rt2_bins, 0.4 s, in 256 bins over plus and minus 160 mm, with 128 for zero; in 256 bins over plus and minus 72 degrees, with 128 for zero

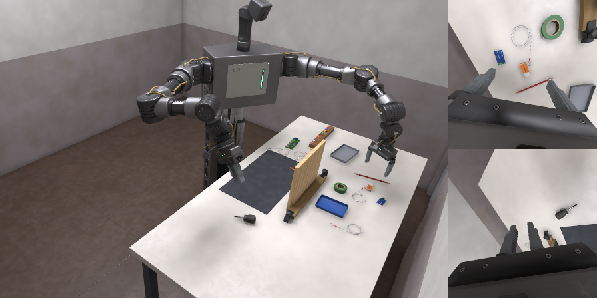R 653 -246 273, 55 23 -80, -78 -19 -59, 22. L 600 483 151, 0 0 -100, -100 -8 0, 107. Base. Camera 1539 -681 1031, -78 32 -54, 35 94 6

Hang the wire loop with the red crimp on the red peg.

0 128 128 128 128 128 128 202 113 116 74 128 128 143 166 128 128 128
